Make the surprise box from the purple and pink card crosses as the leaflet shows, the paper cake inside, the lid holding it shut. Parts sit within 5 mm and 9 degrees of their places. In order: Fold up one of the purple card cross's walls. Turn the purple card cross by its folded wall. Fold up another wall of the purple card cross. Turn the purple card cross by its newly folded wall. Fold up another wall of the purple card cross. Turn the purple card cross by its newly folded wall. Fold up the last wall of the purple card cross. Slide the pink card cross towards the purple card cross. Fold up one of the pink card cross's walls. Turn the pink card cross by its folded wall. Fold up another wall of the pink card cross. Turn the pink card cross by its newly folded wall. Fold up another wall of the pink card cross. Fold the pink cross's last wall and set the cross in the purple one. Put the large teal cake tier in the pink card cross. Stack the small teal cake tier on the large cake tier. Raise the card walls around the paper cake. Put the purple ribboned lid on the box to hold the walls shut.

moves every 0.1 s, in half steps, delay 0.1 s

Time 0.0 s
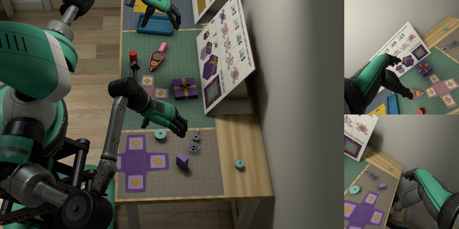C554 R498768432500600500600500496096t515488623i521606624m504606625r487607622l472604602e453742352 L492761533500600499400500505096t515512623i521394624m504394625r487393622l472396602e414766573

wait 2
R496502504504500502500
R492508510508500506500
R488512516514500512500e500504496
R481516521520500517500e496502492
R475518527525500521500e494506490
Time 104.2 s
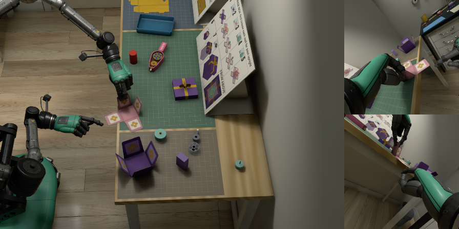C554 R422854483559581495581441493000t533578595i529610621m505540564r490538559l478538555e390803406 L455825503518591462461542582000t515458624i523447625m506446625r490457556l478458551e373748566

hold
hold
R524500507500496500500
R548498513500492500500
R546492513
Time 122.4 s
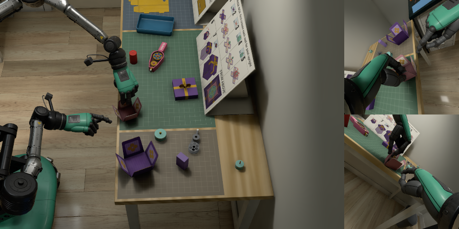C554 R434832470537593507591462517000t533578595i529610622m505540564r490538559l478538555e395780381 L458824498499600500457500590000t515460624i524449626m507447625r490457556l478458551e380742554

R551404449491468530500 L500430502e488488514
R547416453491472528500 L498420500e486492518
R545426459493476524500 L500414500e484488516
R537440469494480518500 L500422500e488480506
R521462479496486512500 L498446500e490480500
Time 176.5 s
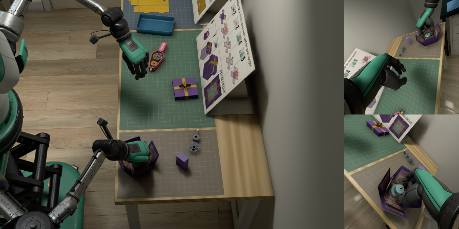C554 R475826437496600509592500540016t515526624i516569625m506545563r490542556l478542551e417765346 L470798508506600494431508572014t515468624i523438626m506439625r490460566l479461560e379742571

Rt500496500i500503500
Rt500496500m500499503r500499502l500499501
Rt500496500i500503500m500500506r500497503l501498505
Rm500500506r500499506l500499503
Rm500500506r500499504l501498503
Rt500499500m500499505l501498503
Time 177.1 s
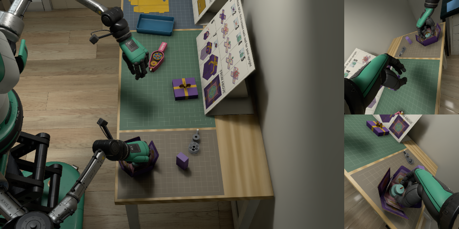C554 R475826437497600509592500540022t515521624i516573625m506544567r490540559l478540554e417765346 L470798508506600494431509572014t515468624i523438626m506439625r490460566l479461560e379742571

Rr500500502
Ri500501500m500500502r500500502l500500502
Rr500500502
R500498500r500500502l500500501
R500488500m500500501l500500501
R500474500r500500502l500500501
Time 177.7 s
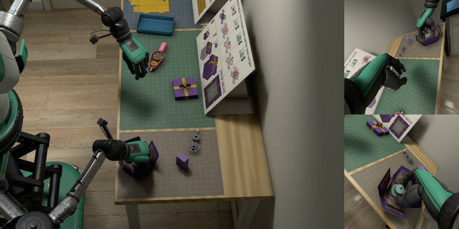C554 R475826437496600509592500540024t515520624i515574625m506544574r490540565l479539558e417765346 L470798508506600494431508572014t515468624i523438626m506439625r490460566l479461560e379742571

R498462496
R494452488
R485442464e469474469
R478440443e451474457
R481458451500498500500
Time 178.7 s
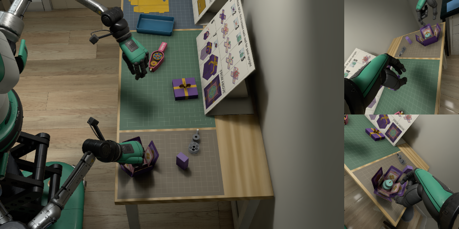C554 R471810426497600509592499540024t515520624i516575625m506543574r490540566l479539559e408759337 L470798508506600494431508572014t515468624i523438626m506439625r490460566l479461560e379742571

hold
hold
Rt504502501i499504500m500500501
Rt529516498i500520499m499499515r499499505l500500502
Rt548537486i504541493m497529545r498507531l500500514
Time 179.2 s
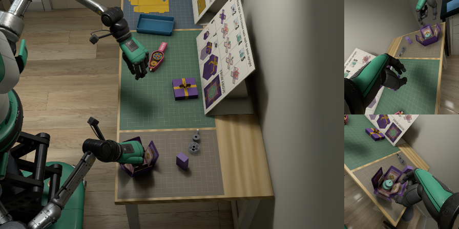C554 R471810426497600509592500540024t516520624i515575625m506543575r490540566l479539559e408759337 L470798508506600494431509572014t515468624i523438626m506439625r490460566l479461560e379742571

Rt546555468i507557477m497582543r494547553l493523541
Rt518562457i509545475m499601512r493592532l483566536
Rt491550463i508524482m501573484r494589500l479579509
Rt487527480m501529483r499552482l487557484
Rt492508494i502500499m501506495r500515490l497522485
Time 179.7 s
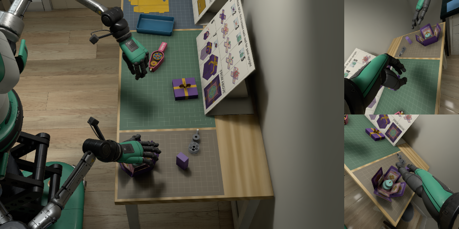C554 R471810426497600509592500540030t564598578i525641600m504645610r482631609l460609597e408759337 L470798508506600494431509572014t515468624i523438626m506439625r490460566l479461560e379742571

Rt499495507i502495505m500475515r501493505l501504496
Rt493488514i502482515m500420512r503450517l503478514
Rt484483516i502477517m501398471r506409492l512434510
Rt476483512i502481512m501428443r506416451l517421476
Rt481488507i501489506r500456440l513447452
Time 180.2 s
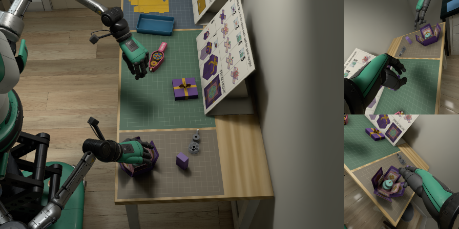C554 R471810426497600509592500540000t547587592i529621616m505548602r491560611l468570603e408759337 L470798508506600494431508572014t515468624i523438626m506439625r490460566l479461560e379742571

Rt491496501i500491504l508485460
Rt498498499m500500493r502500491l503500486
Rt500498500m500501494r501500498l501501496
Rt500498500r500501498 Lt505498501i501496501m500499501
Rt499498500r500500498 Lt528486497i503476501m501485504r500501504l500500501
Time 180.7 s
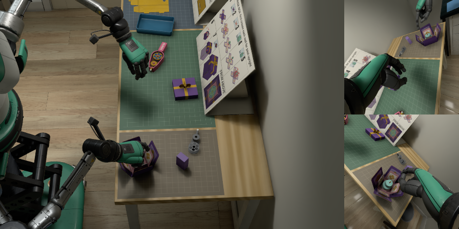C554 R471810426497600509592500540000t533579595i529610621m505540565r490537560l478537556e408759337 L470798508506600494431508572014t515468624i523438626m506439625r490460566l479461560e379742571

Rr500500499l500500499 Lt545469485i504444491m501452504r498491534l499500514
Lt543454468i502436480m499426488r494450554l492478540
Lt519448458i500448472m498435478r493405531l482436536
Lt496457463m497459475r494407494l480423510
Lt489476479l486443486
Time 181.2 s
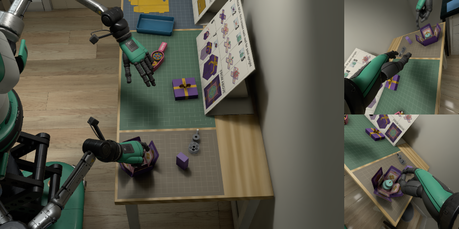C554 R471810426497600509592500540000t533578594i529610621m505540564r490537559l478537555e408759337 L470798508506600494431508572036t568413587i526364604m505360614r483388619l466418605e379742571

Lt493492495i500498499m499495495l495477485
Lt497504506i501506506m500525516r501506505l499496496
Lt493512514i502519516m501580517r503549522l503523513
Lt484517516i503524517m501604476r507594501l514565509
Lt474517513i502518512m501575441r507590453l520577475
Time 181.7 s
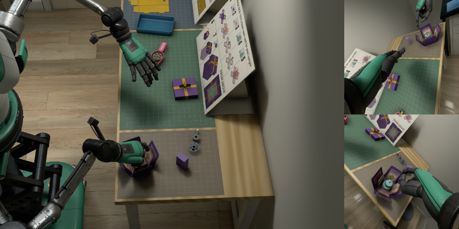C554 R471810426497600509592500540000t533578594i529610621m505540564r490537559l478537555e408759337 L470798508506600494431508572003t557408586i528371611m505409626r485391619l460396599e379742571

Lt476506504r503551442l514552455
Lt486506501i500503502r501510464
Li499506503m500500494l502500483
Lt503508499m500500497r500499494l501499493
L500498498t501503500
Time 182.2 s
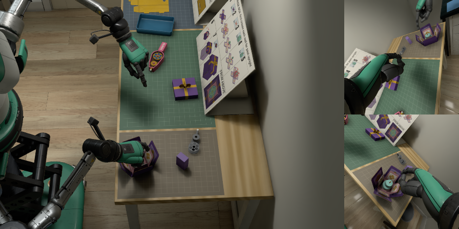C554 R471810426497600509592500540000t533578594i529610621m505540564r490537559l478537555e408759337 L470798508506600494431509572000t533419595i529387621m505460565r490463563l478463557e379742571

L500496492498502498500t501503500r500500498
L503490480492504496500t499502500r500500499
L507480464486508492500
L509470450482510486500
L512462438476512483500e512498494
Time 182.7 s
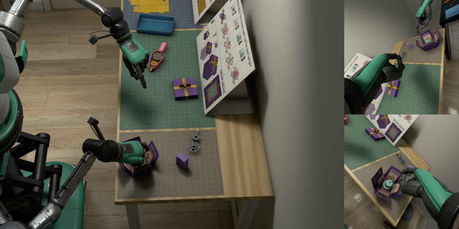C554 R471810426497600509592500540000t533578594i529610621m505540564r490537559l478537555e408759337 L471795503510599487435516574000t533422595i528390622m505460564r490463559l478462554e380742571

L514452430473512479500e514496492
L518442424469510475500e518502493
L520434423465506473500e520506493
L524426425463502473500e522502491
L528424431463496473500e524506491
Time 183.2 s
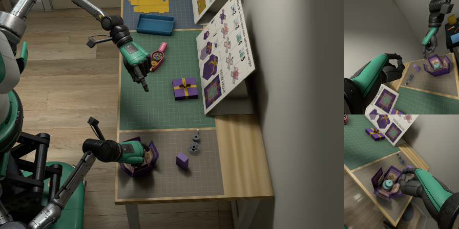C554 R471810426497600509592500540000t533578594i529610621m505540564r490537559l478537555e408759337 L477780482528587460448549570000t533422595i528390622m505460564r490463559l478462554e384742569

L534424441463488473500e524508491
L539430453465478477500
L543442467470470483500
L541458477476466491500e528516489
L538480487484464500500e532524487
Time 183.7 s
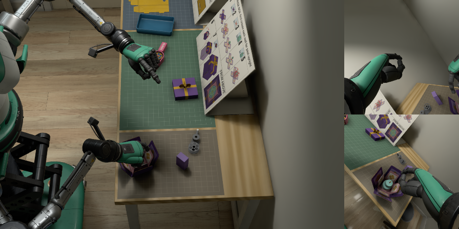C554 R471810426497600509592500540000t533578594i529610621m505540564r490537559l478537555e408759337 L488761469552565445451576543000t533422595i528390622m505460564r490463559l478462554e391743566

L534506497496462510500e530522487
L528528505505462520500e530520487
L516550506517468526500e530522483
L502566506527476533500e530526483
L486578504537486539500e530528483
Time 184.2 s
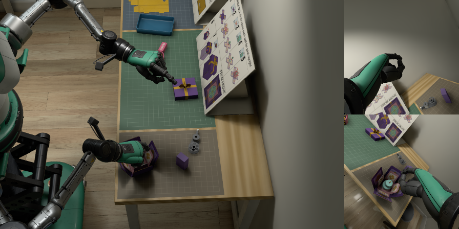C554 R471810426497600509592499540000t533578594i529610621m505540564r490537559l478537555e408759337 L495767469556575465429565527000t533422595i528390622m505460564r490463559l478462554e399748563

L468582501541496543500e531526479
L452580497543508543500e527524481
L438570492539520543500e525520479
R498500500 L428562490535528545500e520524485
L424548490531532541500e520524483
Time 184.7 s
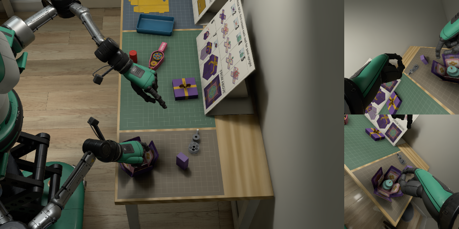C554 R471810426497600509592500540000t533578594i529610621m505540564r490537559l478537555e408759337 L482789470522598495415521547000t533422595i528390622m505460564r490463559l478462554e406755558

L426538490525534537500e516522484
L432526492519534533500e512518488
L440516494515532528500e510514490
L450512495511528522500e510512490
L466506497506522516500e508510490
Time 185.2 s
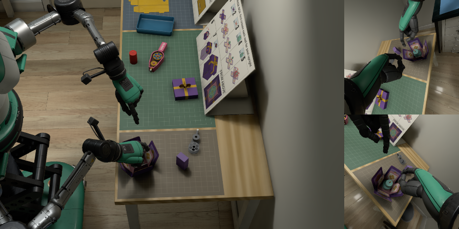C554 R471810426497600509592500540000t533578594i529610621m505540564r490537559l478537555e408759337 L463797468493599512432486572000t533422595i528390622m505460564r490463559l478462554e410760554

L480502497504514510500
L490500500
hold
hold
R502500492498492502500 L508526484
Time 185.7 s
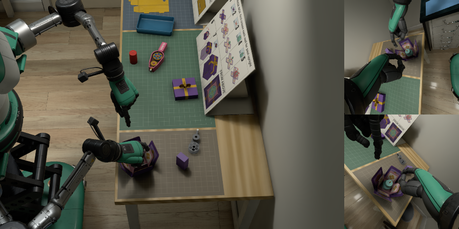C554 R471810426497600509592499540000t533578594i529610621m505540564r490537559l478537555e408759337 L459797468488598515439481577000t533422595i528390622m505460564r490463559l478462554e411762553

R503502480494480504500 L515552468
R505502466488466508500 L517568462
R507504458484456510500 L515560464498498500500
R507504454484452510500 L509538478
R505504456484452508500
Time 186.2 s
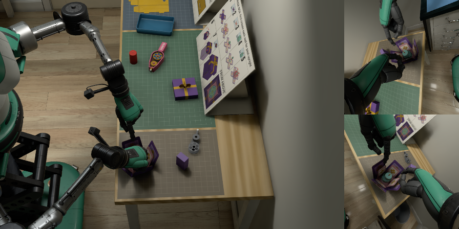C554 R472811418490599497578509562000t533578594i529610621m505540564r490537559l478537555e407759336 L462811460487598515439481577000t533422595i528390622m505460564r490463559l478462554e415767548

R503502466486460506500 L500500500
R503500478488472504500
R502500488494486502500e502492502
R500500494
hold
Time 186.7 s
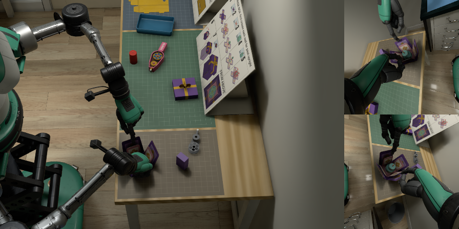C554 R473812411488598485559519579000t533578594i529610621m505540564r490537559l478537555e408759337 L463811460488598514438481577000t533422595i528390622m505460564r490463559l478462554e416768548

hold
R500500500
hold
L498500502
R498506496 L490506508
R498514494 L484514514
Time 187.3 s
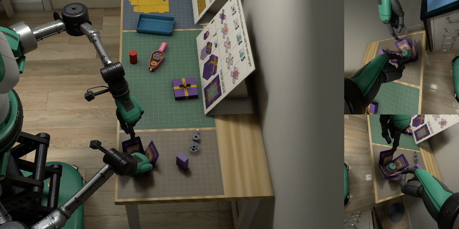C554 R473812411488598485559519579000t533578594i529610621m505540564r490537559l478537555e408759337 L462811460488598514438481576000t533422595i528390622m505460564r490463559l478462554e415768548

R498526496 L488526514
R498534498 L494534508
R500538498 L498538502
R500536500 L500536498
R496522510 L504524490
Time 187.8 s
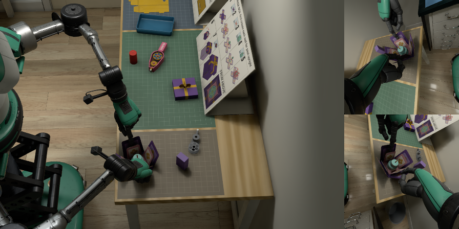C554 R473820410488598485559519579000t533578594i529610621m505540564r490537559l478537555e407761336 L460819463488598514438481576000t533422595i528390622m505460564r490463559l478462554e413771550

R492508518 L506510482
R492500518 L507500480
R492500516 L506498484
R494500512 L504498488
R496500510 L504500492
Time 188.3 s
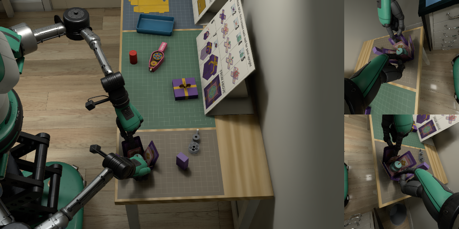C554 R471822414488598485559519579000t533578594i529610621m505540564r490537559l478537555e408762337 L462822458488598514438481577000t533422595i528390622m505460564r490463559l478462554e415772547

R498498504
R500496498 L498498500
R504492492 L496492508e498488508
R506484486e496490496 L494482514
R504464488 L496462514
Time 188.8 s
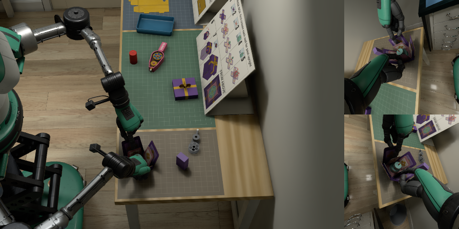C554 R471821414488598485559519579000t533578594i529610621m505540564r490537559l478537555e408762337 L462821459488598514438481577000t533422595i528390622m505460564r490463559l478462554e416772547

R500448494 L498448508
R484458496 L512456504
R468480495 L528480505
R456492497498500500500 L544494503
R448498503 L554498498
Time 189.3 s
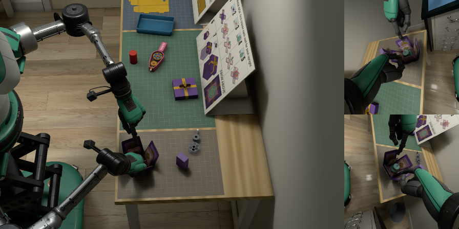C554 R469813412489598485559519579000t533578594i529610621m505540564r490537559l478537555e405759335 L464812461488598514438481576000t533422595i528390622m505460564r490463559l478462554e416768548

R440504514 L560502486
R439508522 L559508476e525496453
R455516521 L543516479
R476522513 L522522489
R490534508 L508536496
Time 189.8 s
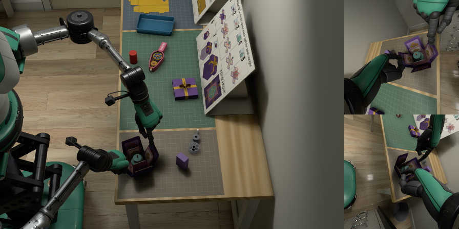C554 R455814415489598484559519579000t533578594i529610621m505540564r490537559l478537555e400760332 L478814457487598515439481577000t533422595i528390622m505460564r490463559l478462554e421768538

R498540504 L502540498
R508532504 L492532496
R514516504 L484516494
R520504509 L480504491
R522500511 L476500489
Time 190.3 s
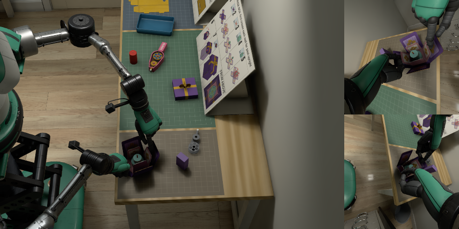C554 R456822417488598484559519579000t533578594i529610621m505540564r490537559l478537555e402762333 L477822456488598514438481576000t533422595i528390622m505460564r490463559l478462554e421772538

R522498511 L478500491
R520498507 L482500494
L488498496
hold
R492496498 L506496502
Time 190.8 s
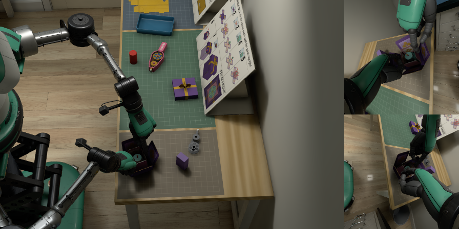C554 R460822419488598484558519579000t533578594i529610621m505540564r490537559l478537555e406762336 L473822454488598514438481577000t533422595i528390622m505460564r490463559l478462554e421772539

R486490496 L512488504
R488468496 L512466504
R492450496e490480494 L508448504
R494458498 L504458502
R496480500 L500480502
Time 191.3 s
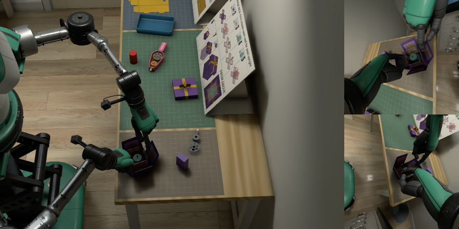C554 R458815418489598485559519579000t533578594i529610621m505540564r490537559l478537555e404760334 L475814455488598514438481576000t533422595i528390622m505460564r490463559l478462554e421770538

R500494500 L500496500
hold
hold
hold
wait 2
R480496493 L522496509
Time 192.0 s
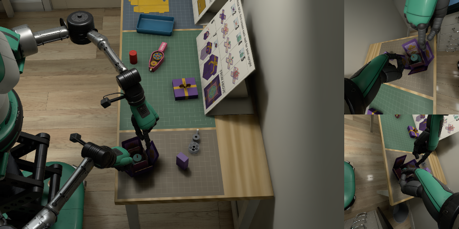C554 R458813418489598485559519579000t533578594i529610621m505540564r490537559l478537555e404759334 L475813455488598514438481576000t533422595i528390622m505460564r490463559l478462554e421769538

R460494487 L543494519
R456494485 L545494519e506492488
R464500489 L536498515
R480518493 L522516509
R494534498 L508534504
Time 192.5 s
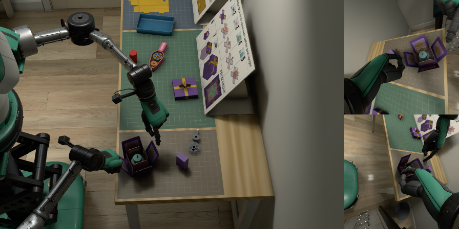C554 R449813415489598485559519579000t533578594i529610621m505540564r490537559l478537555e397760330 L484812459488598514438481576000t533422595i528390622m505460564r490463559l478462554e422768536

R504532502 L496534500
R510522504 L490522496
R520510509 L478508491
R530502513 L468502487
R536498515 L462500485
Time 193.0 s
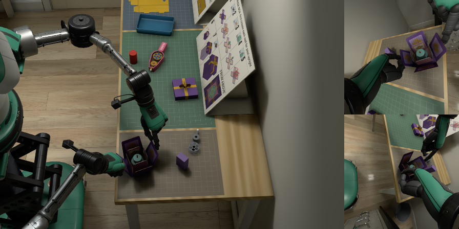C554 R452819416489598484559519579000t533578594i529610621m505540564r490537559l478537555e399761331 L482819458488598514438481576000t533422595i528390622m505460564r490463559l478462554e422771536

R536500515 L462500485
R526500511e520492513 L472500489
R512498504 L486498494
R498496500 L500496500
R490492496 L508492502
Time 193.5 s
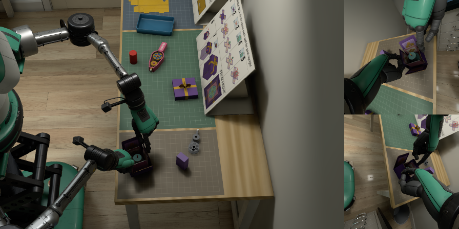C554 R458819419488598484558519579000t533578594i529610621m505540564r490537559l478537555e405760335 L475819455488598514438481576000t533422595i528390622m505460564r490463559l478462554e421771538

R488478494 L512478504
R490464496 L508464504e504478498
R496462494 L502462508
R504470488 L494468514
R521480473 L479478527
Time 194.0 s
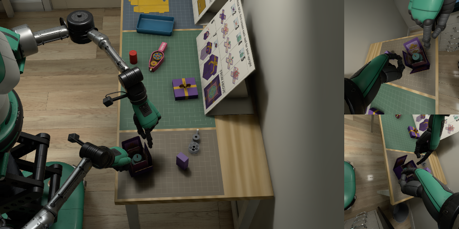C554 R457812417489598485559519579000t533578594i529610621m505540564r490537559l478537555e403759334 L477812456488598514438481576000t533422595i528390622m505460564r490463559l478462554e421768538

R537490461 L463490541
R553498457 L445500546
R565502460 L433502542
R567506466 L433506534
R561510474e522498515 L439512526
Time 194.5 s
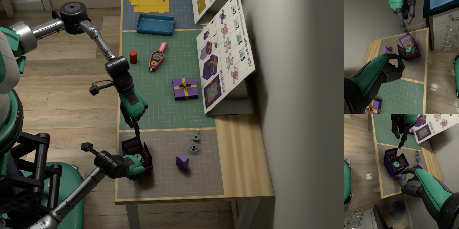C554 R468811408488598485559519579000t533578594i529610621m505540564r490537559l478537555e403760333 L466810465488598514438482576000t533422595i528390622m505460564r490463559l478462554e414768550

R536524485e512498508 L464524515
R512532496500500498500 L486534506
R500534502 L498534500
R498526504 L502528496
R494514514 L506514484
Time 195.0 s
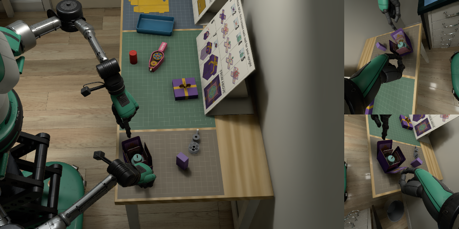C554 R476818405489598485558519579000t533578594i529610621m505540564r490537559l478537555e406760336 L458817469488598514438481576000t533422595i528390622m505460564r490463559l478462554e409770556

R487504526 L511504474
R485500532 L515500466e525494473
R485500534 L515500464
R487500526 L513498470
R494498516 L507498480
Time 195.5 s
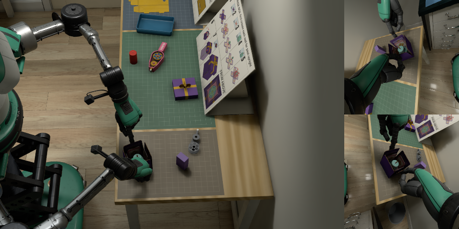C554 R473819412489598485558519579000t533578594i529610621m505540564r490537559l478537555e408761337 L461819462488598514438481577000t533422595i528390622m505460564r490463559l478462554e413770550

L502498494
R500496498 L498496504
R502488490 L496490510
R504476488 L494478512
R502458486 L492456514
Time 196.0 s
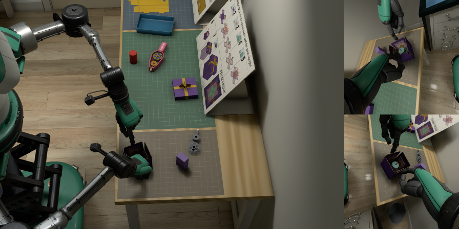C554 R473818412489598485559519579000t533578594i529610621m505540564r490537559l478537555e408761337 L461817461488598514438481577000t533422595i528390622m505460564r490463559l478462554e414770549

R499442482 L494438518
R497440472502504498500 L509434534492498494500
R497450464506510496500e471486481 L527442553482494486500
R505464464510522490500 L546456555473488477500e448500555
R513474470516534486500 L557472546469486473500
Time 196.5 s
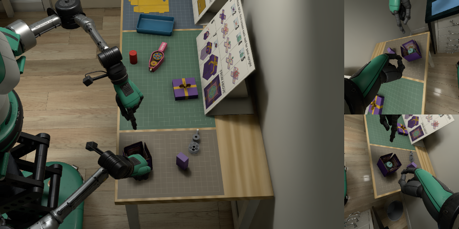C554 R473804405491599488563515576000t533578594i529610621m505540564r490537559l478537555e403758334 L464803470495600506435492576000t533422595i528390622m505460564r490463559l478462554e409767556

R517482476519542481500 L541484525479492481500
R517490480517544478500 L516498508
R514492484514536482500 L502498500500500498500
R510494490510526486500 L500500500
hold
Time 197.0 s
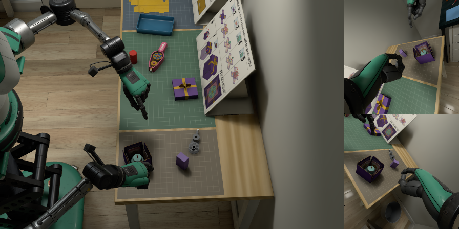C554 R478801400505600504586493551000t533578594i529610621m505540564r490537559l478537555e392759328 L472800474506600493431509572000t533422595i528390622m505460564r490463559l478462554e402768562

R502498500500504498500
hold
hold
hold
hold
B504502500
